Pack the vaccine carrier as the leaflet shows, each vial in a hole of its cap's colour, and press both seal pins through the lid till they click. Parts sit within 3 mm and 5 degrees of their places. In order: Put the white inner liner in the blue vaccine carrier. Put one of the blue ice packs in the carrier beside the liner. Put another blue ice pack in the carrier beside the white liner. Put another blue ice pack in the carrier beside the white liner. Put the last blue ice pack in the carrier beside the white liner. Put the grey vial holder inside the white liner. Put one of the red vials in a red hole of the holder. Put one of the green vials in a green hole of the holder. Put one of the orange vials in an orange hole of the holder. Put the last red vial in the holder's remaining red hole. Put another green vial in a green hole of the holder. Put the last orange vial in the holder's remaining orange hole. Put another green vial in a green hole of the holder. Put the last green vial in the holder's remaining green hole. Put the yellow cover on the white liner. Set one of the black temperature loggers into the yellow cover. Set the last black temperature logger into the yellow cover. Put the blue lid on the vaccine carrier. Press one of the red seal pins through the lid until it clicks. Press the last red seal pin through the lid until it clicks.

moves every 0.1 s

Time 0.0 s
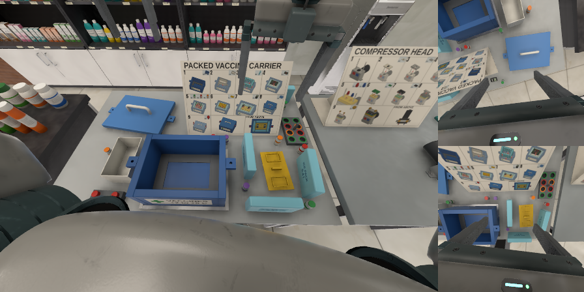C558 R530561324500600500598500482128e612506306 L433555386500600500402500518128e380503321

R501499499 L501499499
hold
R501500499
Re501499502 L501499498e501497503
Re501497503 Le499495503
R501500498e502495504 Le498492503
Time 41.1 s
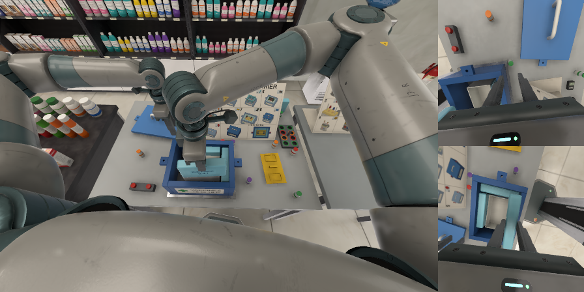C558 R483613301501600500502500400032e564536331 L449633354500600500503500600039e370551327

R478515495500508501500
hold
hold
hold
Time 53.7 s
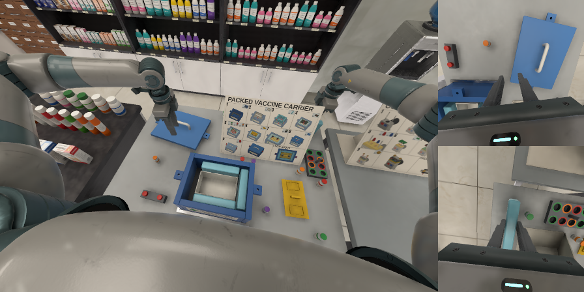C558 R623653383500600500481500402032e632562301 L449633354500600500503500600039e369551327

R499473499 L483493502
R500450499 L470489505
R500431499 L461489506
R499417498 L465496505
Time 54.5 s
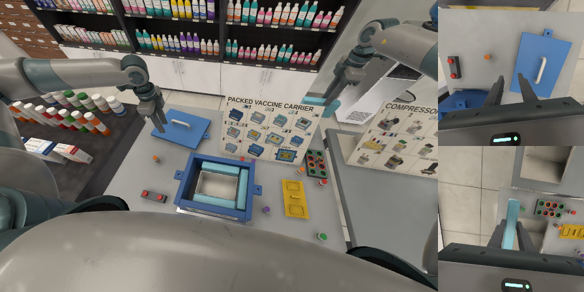C558 R623615383500600500481500402032e635544298 L435633356500600500503500600039e360551318

R495409497
R483414492500496500500
R467424486500492500500
R448444478500486500500
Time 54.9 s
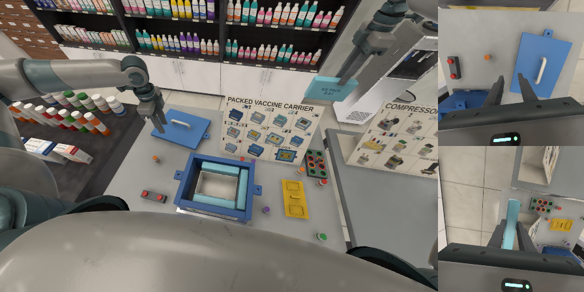C558 R619589382500600500484500401032e633530298 L435633356500600500503500600039e360551318

R433464472500481500500
R424482468500478501500
R419491467500477501500
R417496466500477501500e490494508
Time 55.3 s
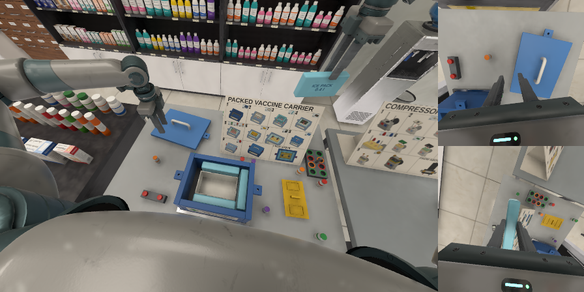C558 R598581374501600500505500400032e633525297 L435633356500600500503500600039e360551318

R416498466500477501500e485494513
R416499465499477501500e481494516
R416501463499477501500e476495520
R417504462499477501500e473496522
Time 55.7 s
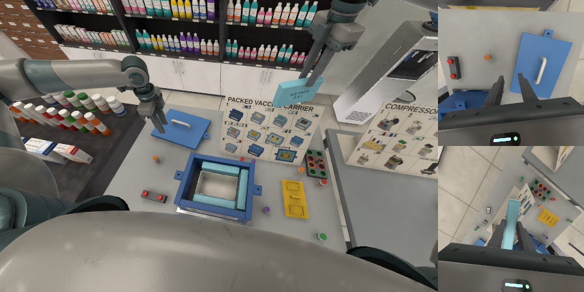C558 R572581364501600500529500404032e628523300 L435633356500600500503500600039e361551318

R418506461500477501500e470498524
R419509459499477501500e467500526
R420512458499477501500e464501527
R422515457499477501500e461503528
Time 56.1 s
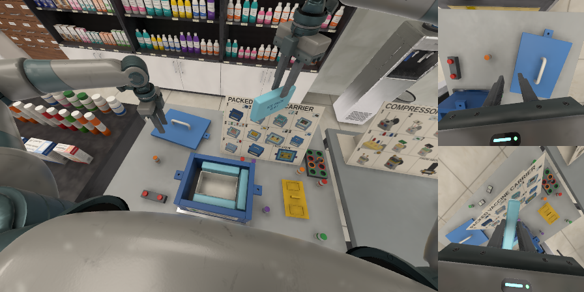C558 R547583352501600500552500414032e619522308 L435633356500600500503500600039e361551318

R423518455499477501500e456504529
R425521454500476501500e453506529
R427523452500476501500e449508529
R429525451500477501500e445510528
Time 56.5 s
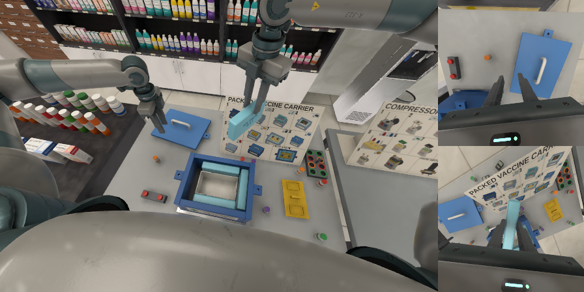C558 R526589341501600501569500428032e605522317 L435633356500600500503500600039e361551318

R430527450499477501500e442512527
R431528450499477501500
R432529450499477501500
R432529450499477501500
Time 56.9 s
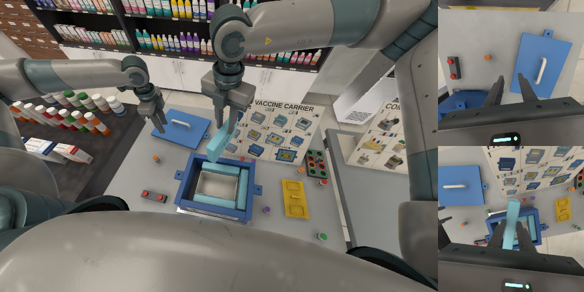C558 R502599324501600501586500450032e586526325 L435633356500600500503500600039e361551318

R432528450499477501500
R434528451499478501500
R438528455500479501500
R453529464500484501500
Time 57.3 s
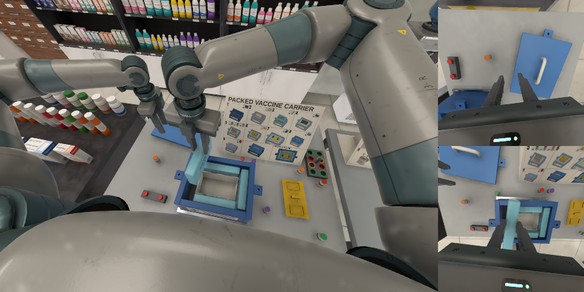C558 R481609310500600500596500472032e562532330 L436633356500600500503500600039e361551318

R470528476
R486520487
R496511494499498500500
hold
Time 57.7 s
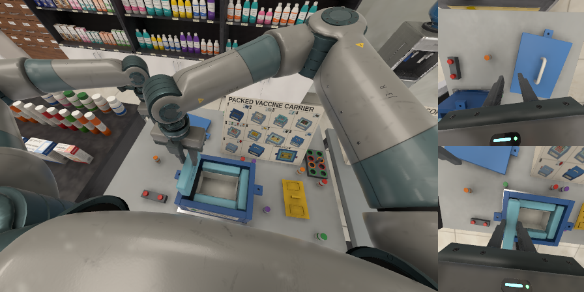C558 R473616305500600500598500480032e553537331 L436633356500600500503500600039e362551318

hold
hold
hold
hold
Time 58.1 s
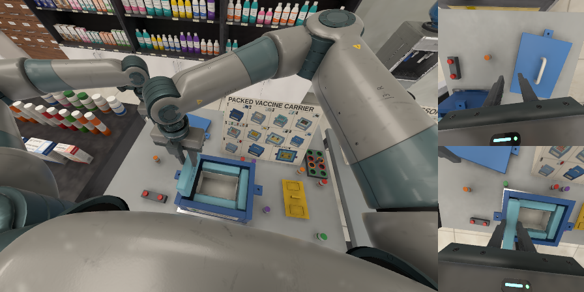C558 R473617304500600500598500480032e553538331 L436633356500600500503500600039e362551318

hold
L502498499
R502498499 L503498499
hold
hold
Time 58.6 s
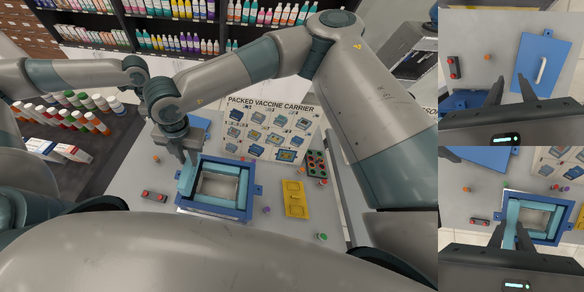C558 R473617304500600500598500480032e553538331 L436633357500600500503500600039e362551319

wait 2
R500502498
R500508497
R500519497
R500530498e496517501
